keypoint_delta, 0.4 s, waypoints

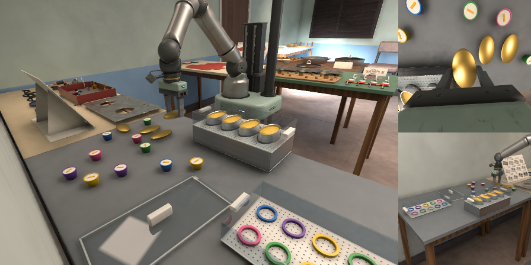R -107 280 775, 0 100 -1, -74 0 67, 56. Base. Camera 405, -2 43 90, 100 4 0

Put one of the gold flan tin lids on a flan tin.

R586448502495499504503499500
